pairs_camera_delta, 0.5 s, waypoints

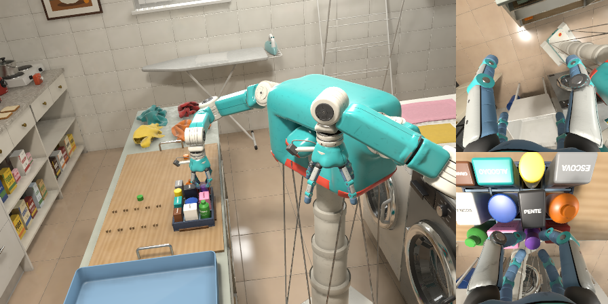R -102 126 1633, 10 87 48, 67 -42 62, 33, tips 0 -23 123, 24 0 123, 0 24 123, -23 0 123. L 248 86 990, 12 87 48, -55 -34 76, 126, tips 0 73 123, 73 0 123, 0 -73 123, -73 0 123. Base. Camera 996, -12 -87 -47

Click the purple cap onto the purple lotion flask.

R: position x=-1 y=-7 z=-4 rotation rx=+0.1 ry=+0.1 rz=-0.1 grip=-16 thumb thumb_x=+0 thumb_y=+9 thumb_z=-3 index index_x=-12 index_y=+0 index_z=-4 middle middle_x=+0 middle_y=-11 middle_z=-4 ring ring_x=+12 ring_y=+0 ring_z=-4 | L: position x=+0 y=+0 z=+0 rotation rx=+0.0 ry=+0.0 rz=+0.0 | base forward=+0 left=+0 turn_left=+0.0
